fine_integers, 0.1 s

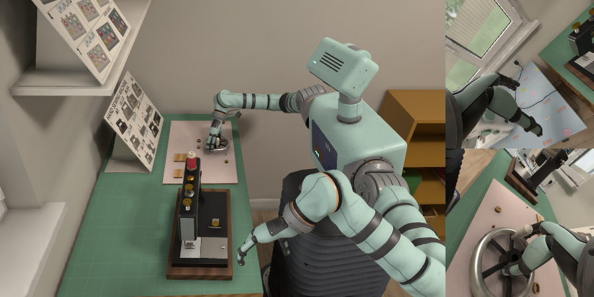R 377 -472 32, 2 0 -100, 59 81 1, 70, tips 13 0 104, 21 84 105, 5 83 105. L 414 361 343, 0 0 -100, -100 0 0, 81, tips 13 10 103, 18 -89 104, 3 -90 105. Base. Camera 604 809 966, -16 -79 -59, -98 18 3
37750,-47172,3250,9641,29682,72,7016,1302,34,10442,2052,8369,10539,484,8250,10526,41407,36095,34323,22207,-22178,-56,8060,1270,1034,10331,1782,-8904,10426,343,-8954,10525,0,0,0

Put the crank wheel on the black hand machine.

37906,-46777,4489,8305,29318,273,5516,1498,3451,10037,1898,6594,10740,496,6540,10429,41357,36135,34318,22205,-22178,-36,8060,1268,1032,10331,1783,-8904,10426,343,-8953,10525,-10,-2,1
